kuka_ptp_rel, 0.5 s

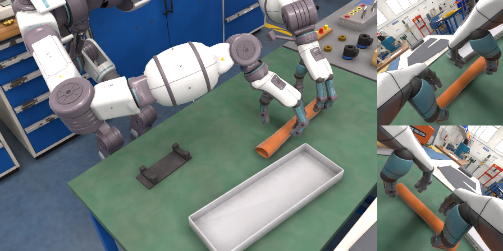R joints 115 23 -74 85 51 -76 50, 909 34 60, 1 1 -100, 99 17 1, 67, tips 21 15 153, 30 102 155, 6 102 154. L joints 120 43 -79 86 70 -61 27, 921 178 64, 0 -3 -100, -95 32 -1, 62, tips 21 -17 153, 30 -99 154, 6 -99 155. Torso joints 287. Camera 1264 -672 744, -54 52 -66, 74 67 -7

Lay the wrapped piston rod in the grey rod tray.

R: PTP_REL {A1 -1.10, A2 -0.42, A3 -0.70, A4 -2.31, A5 -0.35, A6 2.86, A7 -1.59}
R: GRIP(54.2)
R: SET_thumb({thumb_x 0.1, thumb_y 5.1, thumb_z 0.0})
R: SET_index({index_x 0.0, index_y -3.7, index_z -0.5})
R: SET_middle({middle_x 0.0, middle_y -2.8, middle_z -0.5})
L: PTP_REL {A1 -1.44, A2 -1.07, A3 -0.20, A4 -1.93, A5 -1.01, A6 1.35, A7 -0.13}
L: GRIP(61.7)
SET_torso({t1 0.8})
